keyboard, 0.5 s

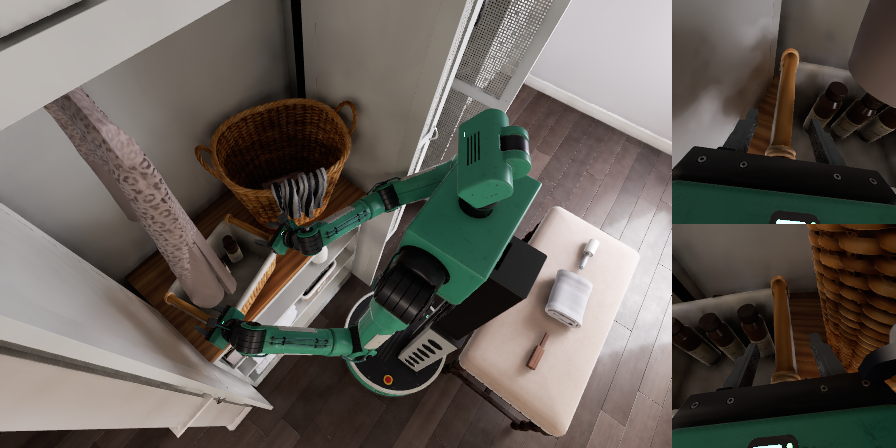R -214 1108 574, -79 48 38, 43 -1 90, 64. L -361 1112 282, -77 50 39, 45 0 89, 64. Camera 1636, 3 87 49, 100 -3 0

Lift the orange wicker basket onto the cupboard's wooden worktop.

R> d94 r26 s44 k1 z16 L> d93 r27 s47 l1 z16
